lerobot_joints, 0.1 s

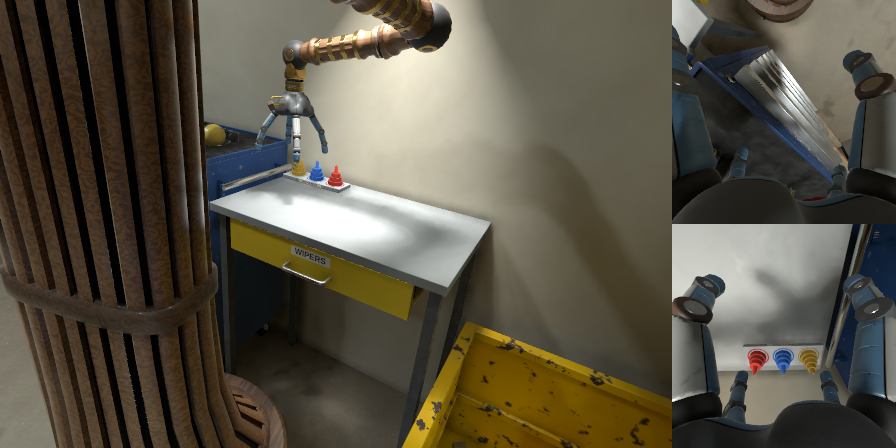R joints 34 80 -107 110 74 -78 49, 585 -61 1018, 1 1 -100, 87 50 1, 195, tips 0 -109 179, 110 0 179, 0 110 179, -110 0 179. L joints 86 78 -115 141 63 -85 51, 398 339 1033, 0 0 -100, -99 14 0, 195, tips 0 110 179, 146 0 158, 0 -110 179, -146 0 157. Torso joints 510. Base. Camera -623 -560 1342, 88 24 -41, 30 -95 8
{"right_j1.pos": 34.0, "right_j2.pos": 79.7, "right_j3.pos": -106.5, "right_j4.pos": 110.2, "right_j5.pos": 73.9, "right_j6.pos": -77.8, "right_j7.pos": 49.4, "right_grip.pos": 100, "right_thumb_x.pos": 0.0, "right_thumb_y.pos": -109.4, "right_thumb_z.pos": 178.7, "right_index_x.pos": 109.8, "right_index_y.pos": 0.2, "right_index_z.pos": 179.0, "right_middle_x.pos": 0.2, "right_middle_y.pos": 110.0, "right_middle_z.pos": 178.8, "right_ring_x.pos": -109.7, "right_ring_y.pos": 0.1, "right_ring_z.pos": 179.2, "left_j1.pos": 85.6, "left_j2.pos": 77.5, "left_j3.pos": -114.8, "left_j4.pos": 140.6, "left_j5.pos": 62.7, "left_j6.pos": -84.5, "left_j7.pos": 51.1, "left_grip.pos": 100, "left_thumb_x.pos": 0.0, "left_thumb_y.pos": 109.8, "left_thumb_z.pos": 178.8, "left_index_x.pos": 145.9, "left_index_y.pos": -0.1, "left_index_z.pos": 157.7, "left_middle_x.pos": 0.0, "left_middle_y.pos": -109.8, "left_middle_z.pos": 179.0, "left_ring_x.pos": -146.0, "left_ring_y.pos": 0.1, "left_ring_z.pos": 157.4, "t1.pos": 510.4, "forward.pos": 0.0, "left.pos": 0.0, "turn_left.pos": 0.0}

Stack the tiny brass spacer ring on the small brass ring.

{"right_j1.pos": 35.6, "right_j2.pos": 79.4, "right_j3.pos": -107.2, "right_j4.pos": 114.0, "right_j5.pos": 72.9, "right_j6.pos": -78.6, "right_j7.pos": 51.7, "right_grip.pos": 100, "right_thumb_x.pos": 0.0, "right_thumb_y.pos": -109.7, "right_thumb_z.pos": 178.7, "right_index_x.pos": 109.7, "right_index_y.pos": 0.2, "right_index_z.pos": 179.1, "right_middle_x.pos": 0.2, "right_middle_y.pos": 109.4, "right_middle_z.pos": 178.8, "right_ring_x.pos": -109.6, "right_ring_y.pos": 0.0, "right_ring_z.pos": 179.2, "left_j1.pos": 85.6, "left_j2.pos": 77.5, "left_j3.pos": -114.8, "left_j4.pos": 140.6, "left_j5.pos": 62.7, "left_j6.pos": -84.5, "left_j7.pos": 51.1, "left_grip.pos": 100, "left_thumb_x.pos": 0.0, "left_thumb_y.pos": 109.7, "left_thumb_z.pos": 179.0, "left_index_x.pos": 145.9, "left_index_y.pos": -0.1, "left_index_z.pos": 157.9, "left_middle_x.pos": 0.0, "left_middle_y.pos": -109.6, "left_middle_z.pos": 179.2, "left_ring_x.pos": -146.1, "left_ring_y.pos": 0.1, "left_ring_z.pos": 157.3, "t1.pos": 510.4, "forward.pos": 0.0, "left.pos": 0.0, "turn_left.pos": 0.0}
